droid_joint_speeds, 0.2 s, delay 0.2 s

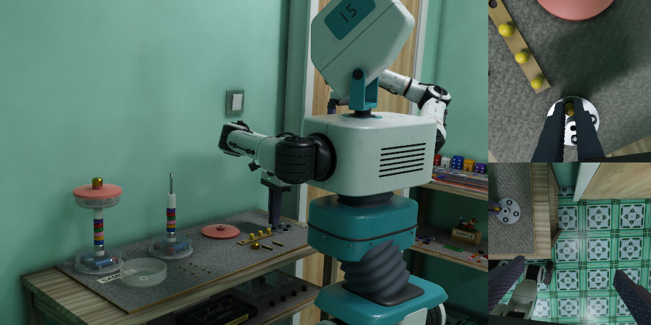R joints 122 58 -93 98 -69 111 -137, 420 -320 316, 0 0 -100, 0 -100 0, 128. L joints 90 -6 -105 62 -83 77 -33, 486 -75 40, 0 0 -100, 98 -18 0, 13. Torso joints 363. Base. Camera -855 1059 621, 78 -58 -21, -59 -81 3

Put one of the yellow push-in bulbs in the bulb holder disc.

[0.00, 0.00, 0.00, 0.00, 0.00, 0.00, 0.00, 0.00, 0.00, -0.01, 0.00, -0.01, 0.00, 0.00, -0.01, 0.78, 0.000, 0.000, 0.000, 0.00]
